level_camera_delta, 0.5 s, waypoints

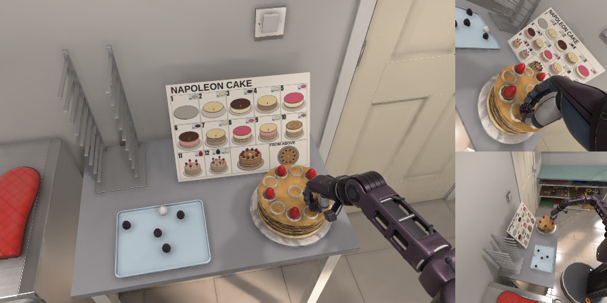R 210 779 489, 0 100 0, -53 0 85, 17, tips 13 22 105, 20 52 106, 5 53 106, -8 34 51, -18 34 47. Base. Camera 1721, -1 76 65, 100 1 0

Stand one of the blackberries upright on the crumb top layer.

R499512501501500500486t501507499i500498499m500498499r500500500l500500500 B500500500
